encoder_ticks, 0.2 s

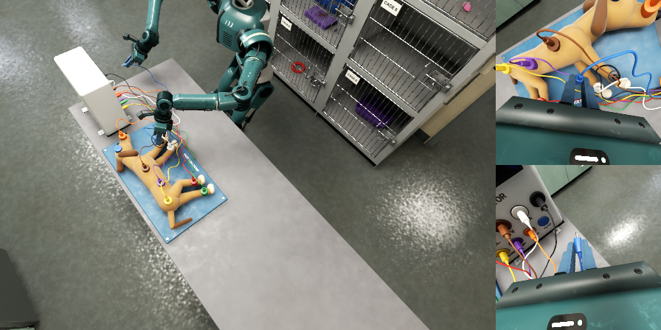R joints 109 12 -122 86 -118 64 -83, 628 -78 146, 69 -18 -70, -21 -98 5, 13. L joints 99 58 -94 74 -103 78 -2, 595 459 183, 36 19 -91, -26 -92 -29, 13. Torso joints 404. Base. Camera 553 1192 1266, -23 -40 -89, -92 38 7
3291,2187,658,3024,709,2781,1099,13,3175,2713,980,2893,877,2931,2029,13,404,0,0,2048

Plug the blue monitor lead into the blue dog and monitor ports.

3251,2166,666,2932,707,2666,965,0,3136,2634,1005,2822,847,2829,2173,0,404,0,0,2048
